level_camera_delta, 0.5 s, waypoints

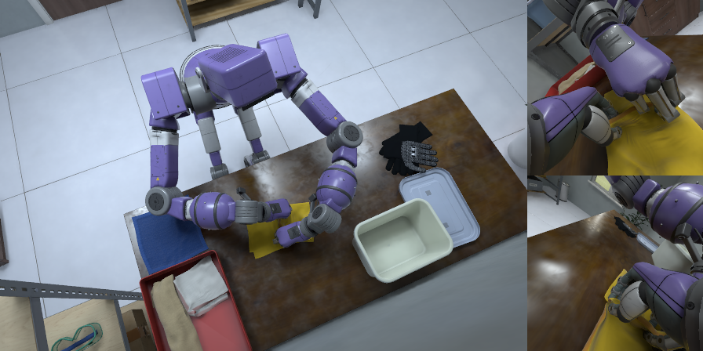R 47 1185 306, 3 100 1, 95 -3 31, 2, tips 15 40 122, 23 57 124, 6 57 123, -10 43 56. L 73 1185 218, -3 100 -1, 95 3 31, 2, tips 16 -42 122, 23 -59 124, 7 -59 124, -10 -43 56. Base. Camera 1200, 0 94 35, 100 0 0

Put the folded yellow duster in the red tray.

R499481501500499501498t501508497i499497499m500498499r500500500 L504483500501500499498t500494498i499505499m499505499r500501501 B500500500
